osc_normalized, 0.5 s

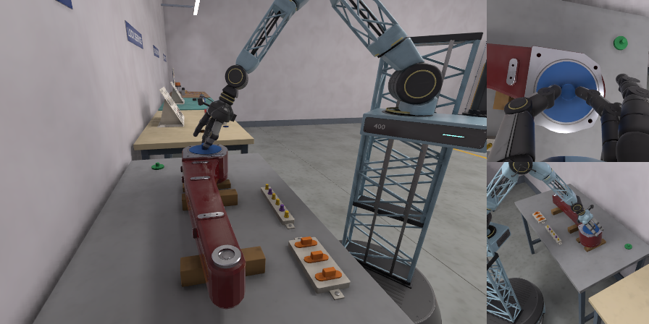R 513 -604 177, 36 -29 -89, -54 -84 5, 25, tips 0 -25 175, 30 95 176, 0 24 177, -30 103 173. Camera 1149 125 441, -72 -60 -34, -64 76 1

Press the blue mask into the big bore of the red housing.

[0.000, 0.000, -0.005, 0.000, 0.000, 0.000, 0.65, 0.000, -0.154, 0.061, 0.000, 0.000, 0.000, 0.000, 0.226, 0.102, 0.000, -0.024, 0.021]
